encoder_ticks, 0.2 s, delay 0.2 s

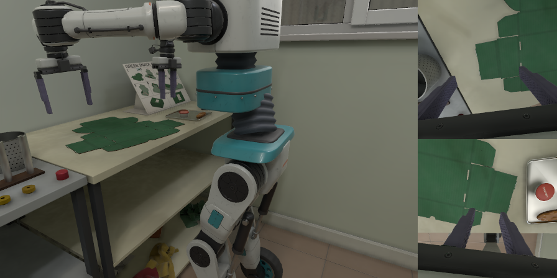R joints 89 39 -92 107 89 -85 79, 434 -135 924, 1 5 -100, -18 -98 -5, 50. L joints 87 38 -84 72 90 -92 20, 564 256 941, -1 -6 -100, -24 -97 6, 128. Torso joints 374. Base. Camera -336 837 1143, 47 -82 -33, -87 -50 -1
3062,2491,1003,3270,3065,1081,2945,50,3037,2483,1088,2863,3067,1007,2272,128,374,0,0,2048

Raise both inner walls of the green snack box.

3009,2574,985,3238,3018,1130,2872,50,3037,2483,1088,2863,3067,1007,2271,128,374,0,0,2048
